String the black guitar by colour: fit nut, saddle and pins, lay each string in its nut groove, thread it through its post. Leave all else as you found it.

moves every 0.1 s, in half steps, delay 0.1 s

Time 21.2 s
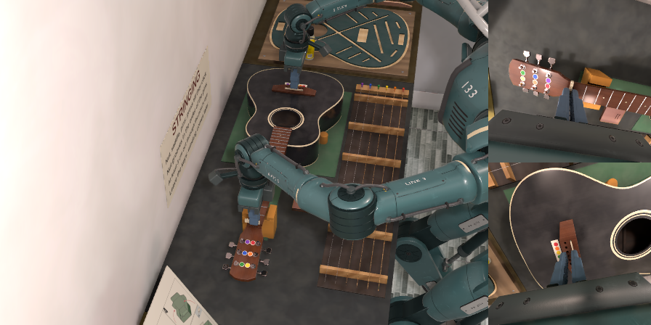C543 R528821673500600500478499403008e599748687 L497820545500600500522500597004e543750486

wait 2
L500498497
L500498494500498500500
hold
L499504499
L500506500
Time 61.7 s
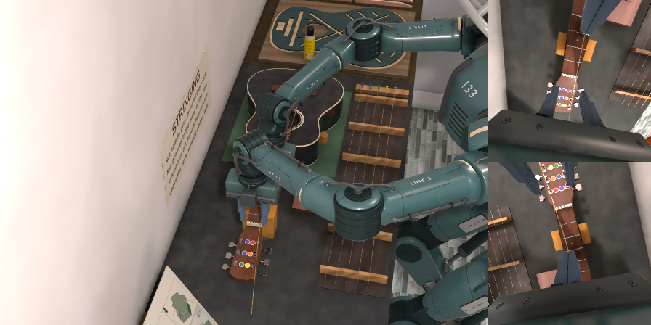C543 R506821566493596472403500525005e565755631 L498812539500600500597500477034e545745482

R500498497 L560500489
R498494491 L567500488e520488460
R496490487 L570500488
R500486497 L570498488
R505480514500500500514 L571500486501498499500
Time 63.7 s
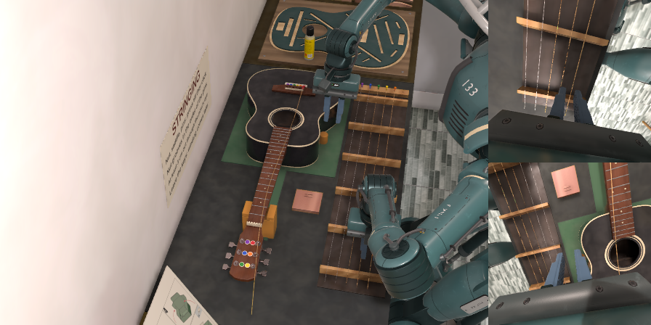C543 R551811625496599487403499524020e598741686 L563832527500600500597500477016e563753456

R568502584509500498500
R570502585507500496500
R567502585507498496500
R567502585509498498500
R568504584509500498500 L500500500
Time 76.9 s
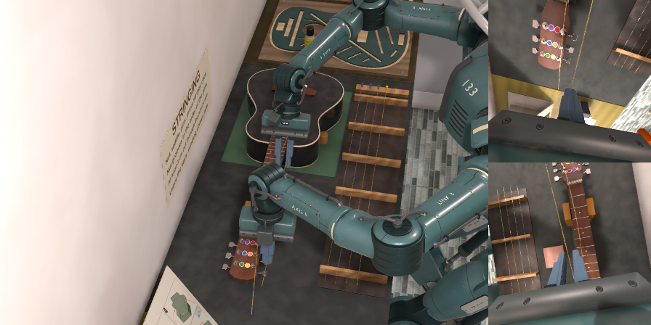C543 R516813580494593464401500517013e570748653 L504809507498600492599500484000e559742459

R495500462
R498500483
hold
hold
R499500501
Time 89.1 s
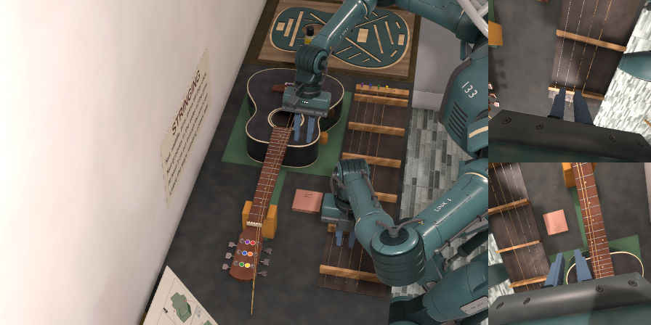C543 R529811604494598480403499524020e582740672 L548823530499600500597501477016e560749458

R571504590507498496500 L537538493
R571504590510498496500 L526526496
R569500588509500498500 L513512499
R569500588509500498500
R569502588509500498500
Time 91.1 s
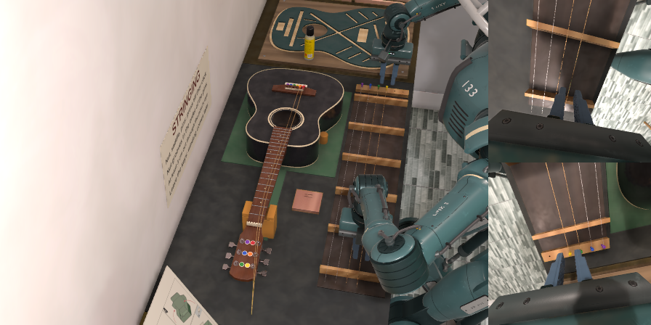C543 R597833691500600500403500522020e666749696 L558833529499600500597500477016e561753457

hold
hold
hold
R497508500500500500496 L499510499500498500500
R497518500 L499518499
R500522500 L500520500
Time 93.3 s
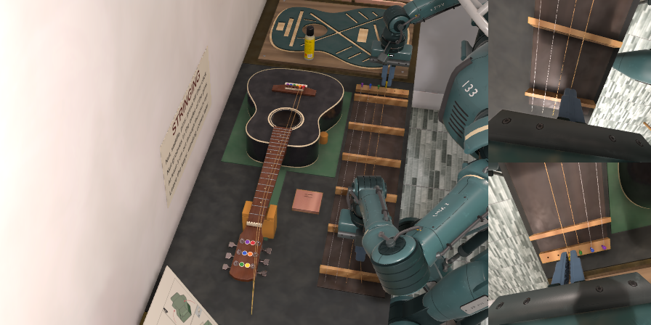C543 R596833690500600500403500522005e664749696 L557832528499600500598501478000e561753457

R453442486 L464436484e517462480
R440434482 L453428481
R433432480 L447424478
R425436479 L440430476
R418446478 L433438474
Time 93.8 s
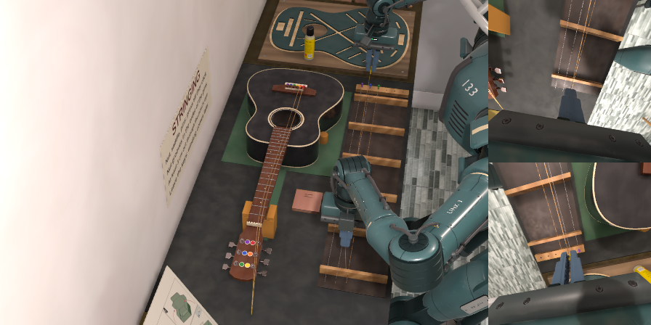C543 R581816686500600500403500522005e655747699 L545813523499600500598501478000e566744452

R409464474 L426454472497498500500
R405480473e402476497 L425470471496496501500
R402492473 L422484471494496503500
R402498473 L419490471493496501500
R402502473 L416494470494496500500e479490519
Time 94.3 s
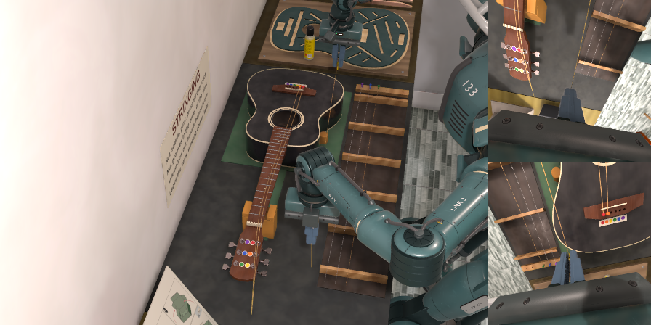C543 R555809679501600500403501522005e629741699 L525804515499600497598500481000e566741452

R404502474501502501500 L419494471496496501500e479490522
R412504475 L429496473494496503500e481496520
R423508478 L440500476494496503500e481500520
R446516485 L455512484e484500518
R468528491 L471524492
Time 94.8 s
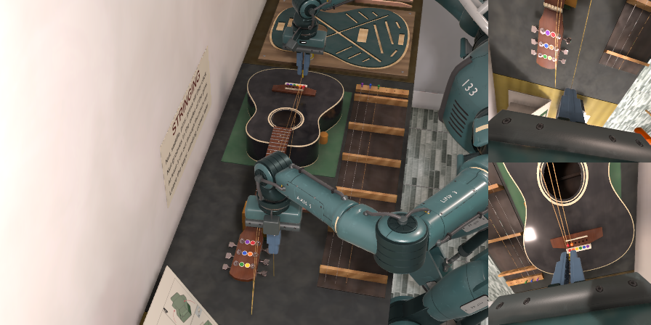C543 R532811672500600500403500523005e604740690 L506803508499600492599500485000e560739458

R485530498 L487528498499500501500
R496524501 L497524500
R500514500 L501516501
hold
L500500500
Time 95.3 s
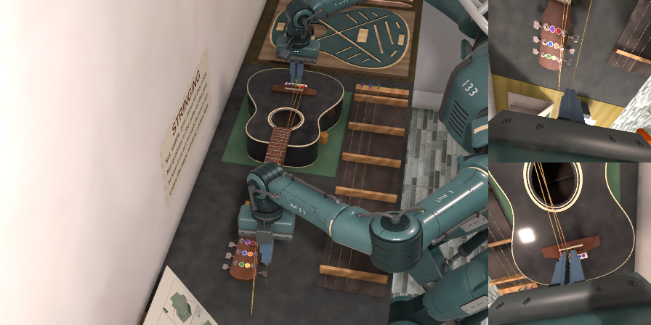C543 R529817672500600500403500523005e600743688 L503809507499600492599500485000e558741460

hold
hold
hold
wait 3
R500502500
hold
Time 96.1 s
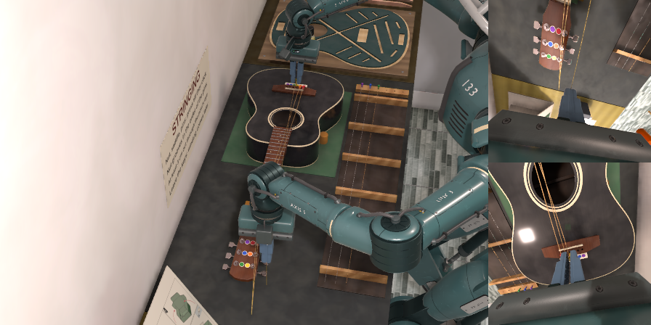C543 R529817672500600500403500523005e600743688 L503809507498600492599500485000e558741460

R500504500
R500508500
R500510500
R500512500
R500512500
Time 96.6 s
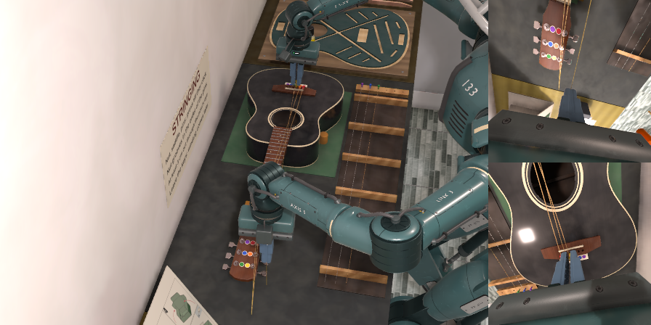C543 R529819672500600500403500523005e599744688 L503809507498600492599500485000e558741460

R499510501
R499512501
R500516500
R501518501
R500522500
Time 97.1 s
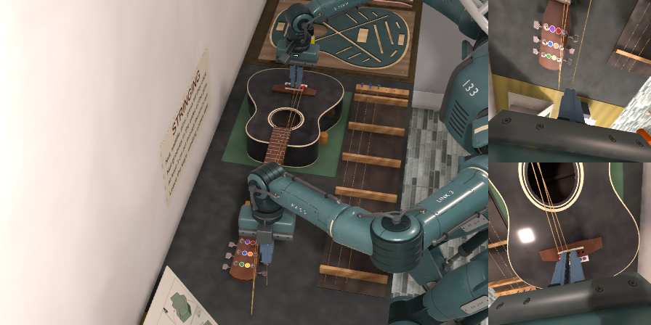C543 R529820672500600501403500523005e599745687 L503809507498600492599500485000e558741460

R499520499 L499500501
hold
hold
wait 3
L497502503
hold
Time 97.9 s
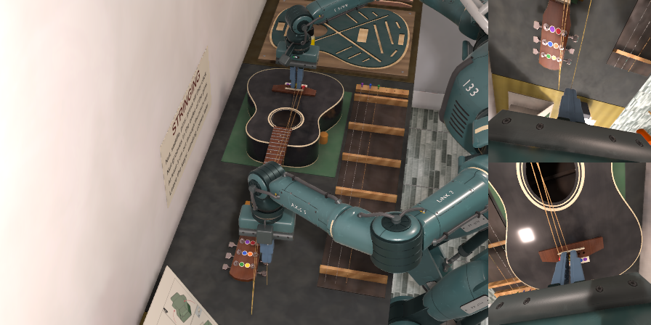C543 R529821672500600501403500523005e599745687 L503808507498600492599500485000e558741460

hold
hold
R499510499
R499502499499500501510
R499502499499500501508
R501502499
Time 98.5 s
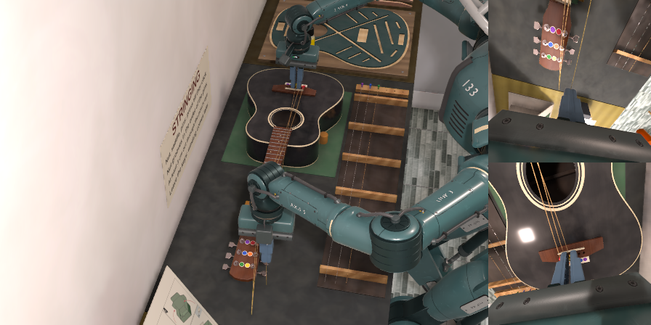C543 R529821672500600501403500523010e599745687 L503809508498600492599500485000e558741460

R503502500 L500498500
R501500501
R501488501
R501474501
R497476500
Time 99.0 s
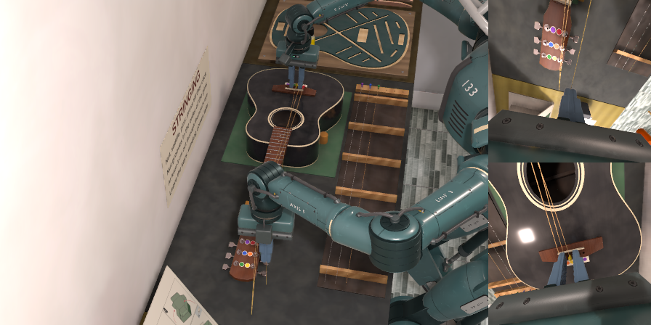C543 R529821672500600500403500523013e599745687 L503809508498600492599500485000e558741460

R493488501
R489498502
R486502502
R490510501
R496514501 L499500499
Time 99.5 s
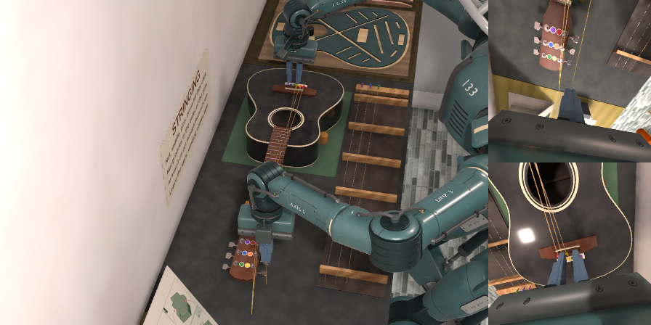C543 R527817672500600500403500523013e598744687 L503809508498600492599500485000e558741460

R499516501 L500500497
R500518500
R500518500
R503524500 L499502499
R503532500
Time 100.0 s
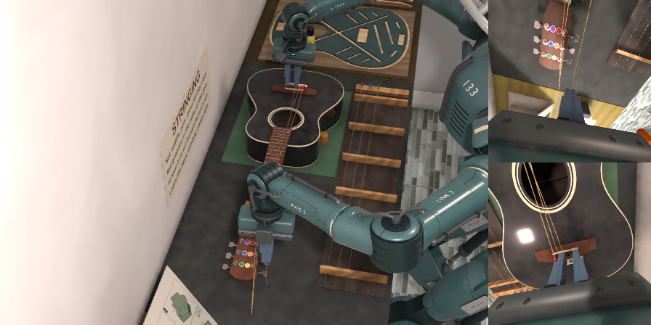C543 R526820672500600500403500523013e597745686 L503808507498600492599500485000e558741460

R503536500 L499500499
R504542502 L497500500
R504548502
R504548502
hold
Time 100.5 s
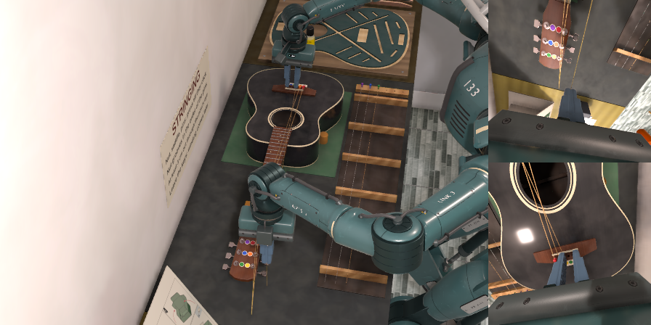C543 R526822672500600501403500524014e596746685 L503808507498600492599501484000e558741460

hold
hold
R503530500
R501514499e503496503
R499486493
R497456481
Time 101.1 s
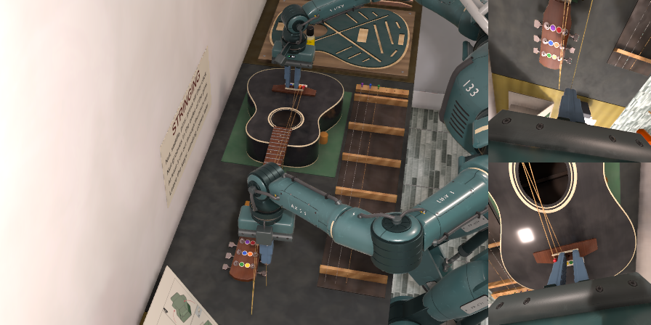C543 R526822673500600501403500523014e596745685 L503809507498600492599500485000e558742460

R493452447493498504500
R490474412487498504500
R485492395486498502500
R485498392486496502500
R488498392486496502500
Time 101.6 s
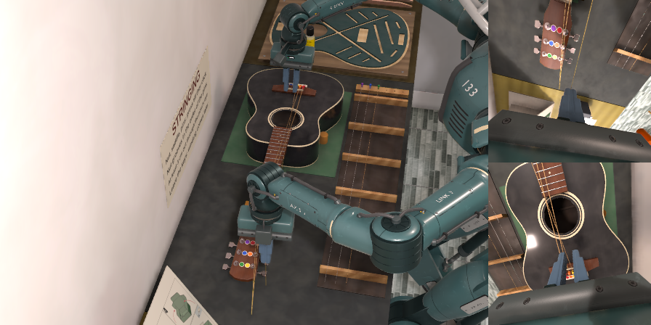C543 R524814656499600493403500522013e594743683 L503808507498600492599500485000e558741460

R488500395487498504500e470498473
R488500395487498504500
R487498393486498502500
R487500393486498502500
R485498395486498502500
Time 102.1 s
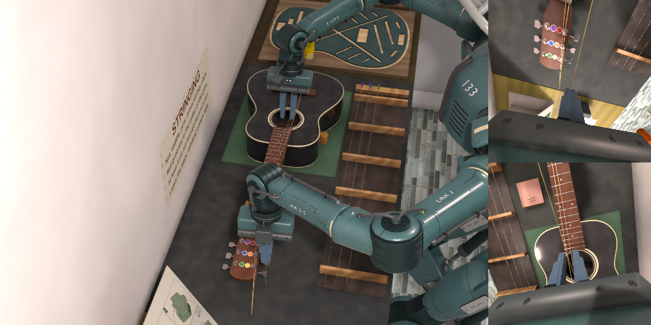C543 R521814629497598482402500520013e585744675 L503808507498600492599500485000e558741460

R487500393486496502500
R488500395487496504500
R488500395487498504500
R487498396487498504500
R488498403487498504500
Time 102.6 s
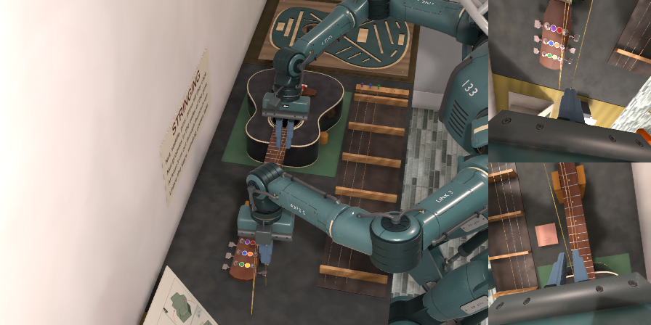C543 R517813597495595468401500517013e575747663 L503808507498600492599500485000e558741460

R490500417489498502500
R493500442493498501500
R496498466496500501500
R499500484
R499500496499500501500
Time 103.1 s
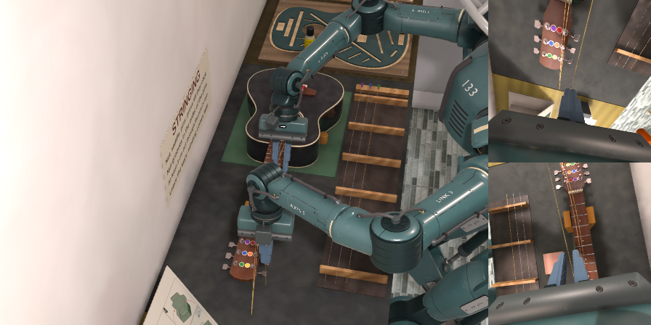C543 R514813578494592461401500516013e570750652 L503809507498600492599500485000e558741460

hold
hold
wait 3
L501500499
hold
hold
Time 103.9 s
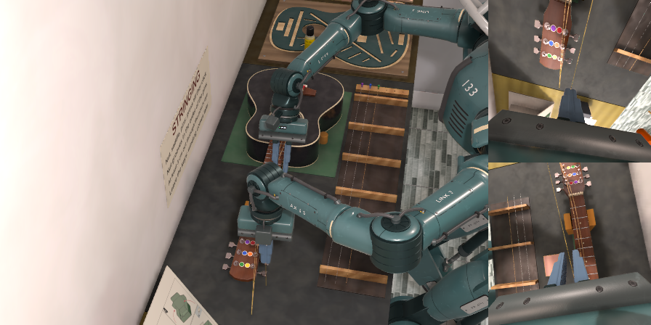C543 R514813577493591460401500516013e570750652 L503809507498600492599500485000e558741460

hold
R500512500
R503520500
R503518500
R500508500
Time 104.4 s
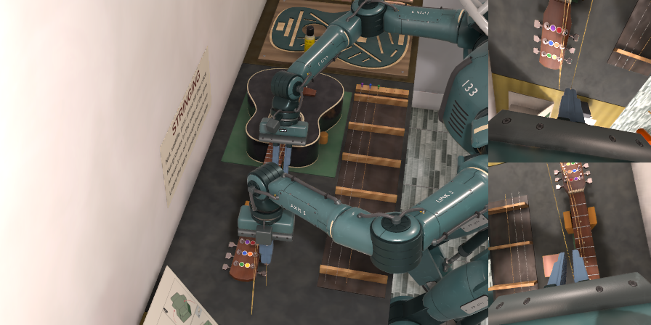C543 R515816577493591460401500516013e570751652 L503809507498600492599500485000e558741460

hold
hold
R500500500500500500487
hold
hold
hold
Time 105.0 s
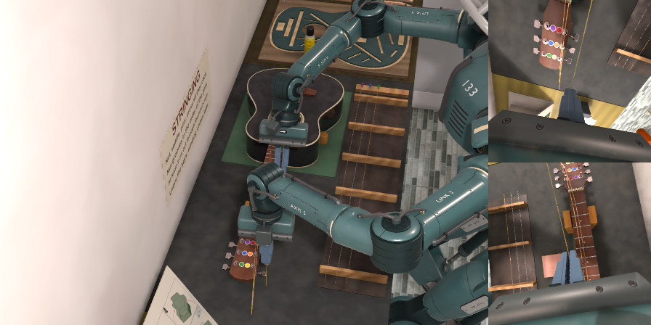C543 R514816577493591460401500516000e570752652 L503809507498600492599500485000e558741460

hold
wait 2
R498500504504498499500 L500500503501500499500
R497500508510496499500 L500502508504500499500
R492500515520494498500 L496504517507500499500
R490500522527492497500 L495504524508500500500
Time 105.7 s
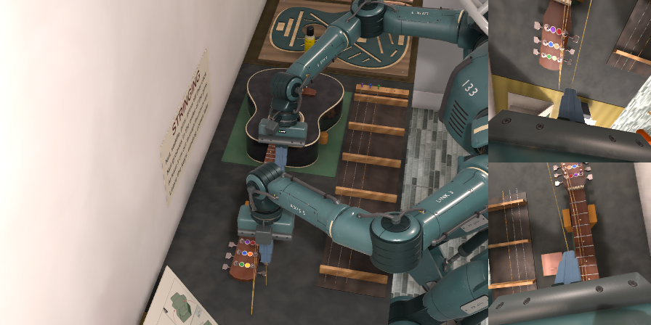C543 R514816578494593463401500514000e569751650 L503809508499600493599500485000e558742460

R490500525530492497500 L496506528510502499500
R489498526533492497500 L496508528511502498500
R486498529533490497500 L494506532511502498500
R484498533530490497500 L493508536513502499500
R476496551518494499500 L490510552521502497500
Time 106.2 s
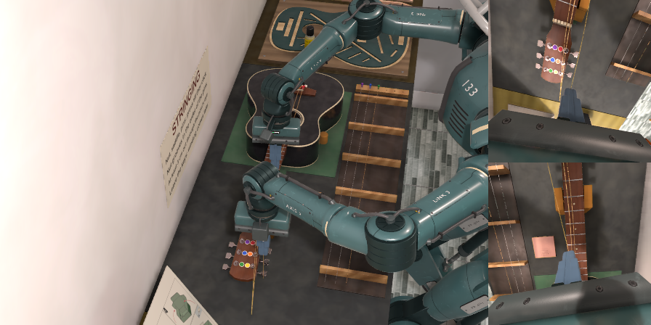C543 R511816585499599490400500506000e566745640 L502810515500600503599500483000e556743462

R468494569 L487512566530502497500
R464494579 L487514574533502497500e483516520
R465496575e502502517 L487516574531502496500
R468496566 L486514562527502497500e488526522
R476500554 L491514549523502498500e489530518
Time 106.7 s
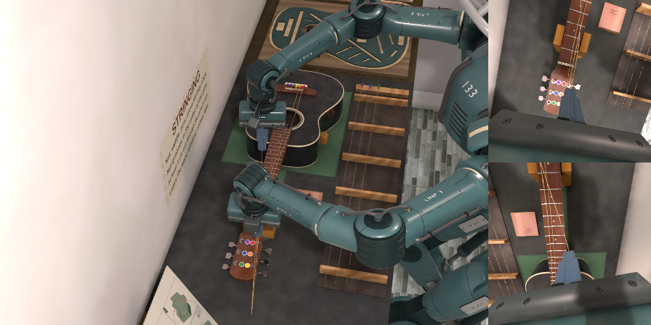C543 R503815603500600498400500503000e566745642 L498814533504596528598501481000e552747468

R488506535 L496520531513502499500e494518511
R495508518 L499518517e494512511
R498504504 L501514504e497510506
R500504494 L500512494e501504499
R501504489 L501510489
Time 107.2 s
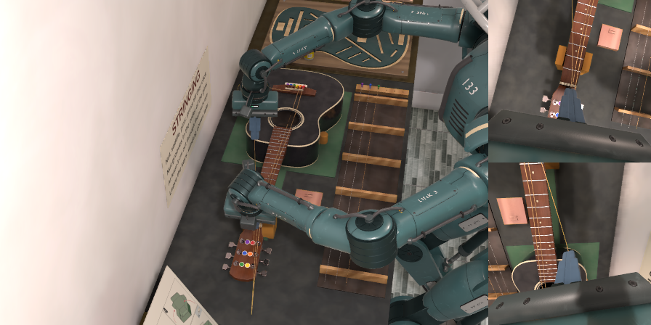C543 R499815611500600498400500503000e567746643 L497818541505592538598503480000e550752471

R499500487 L499504487
hold
hold
R500500500 L500500500
hold
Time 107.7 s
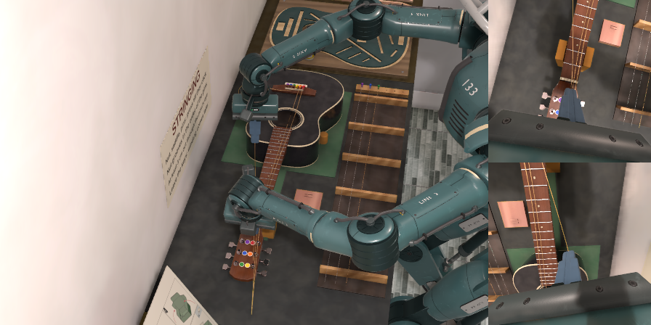C543 R500816609500600498400500503000e566746642 L497820538505593538598503480000e551753470

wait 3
R499500499 L500500497
R499500496 L499502496
R500500494 L500502494
R500500494 L500502494
R500500494 L500502494
R500500494 L500502494
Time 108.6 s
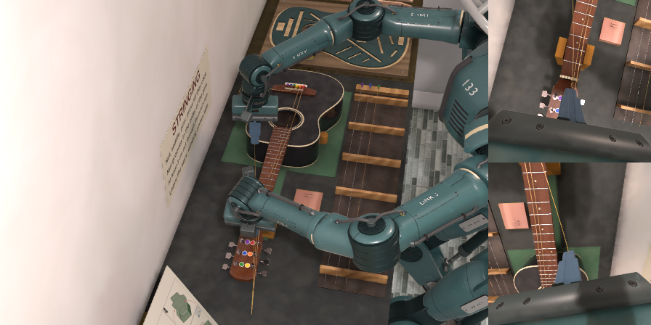C543 R499816608500600498400500503000e566746641 L497820537505593538598503480000e551753470

R499500493 L499502493
R499500493 L499502493
R499500493 L499504493
R500500492 L499504493
L500502494
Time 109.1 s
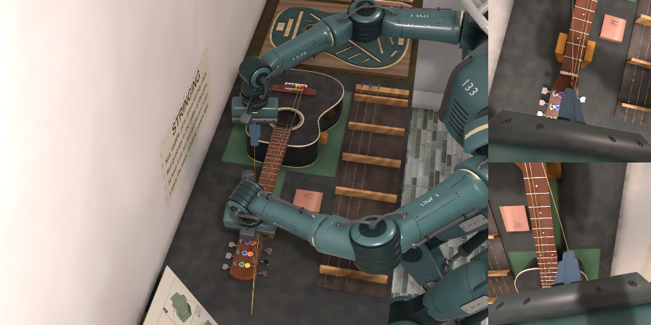C543 R499816606500600498400500503000e566746639 L497821535505593538598503480000e552753469

hold
hold
hold
R499500490 L499504490
R500500479 L498510477
R500500473 L499512472
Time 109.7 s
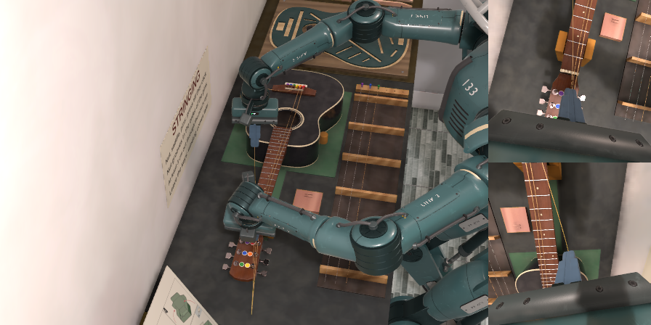C543 R499816605500600498400500503000e566746638 L497821534505593538598503480000e552753468

R498500477 L498510474
R499500487 L499506484
hold
hold
hold
hold
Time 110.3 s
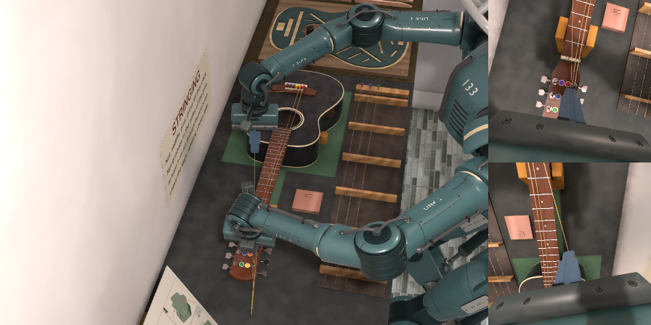C543 R499816600500600498400500503000e565747635 L497823529505592538598503480000e554754466

L500498497499500499510
L500498497499500499508
L499498499500500500500
L499500499
L500502492
R500500497 L499502487
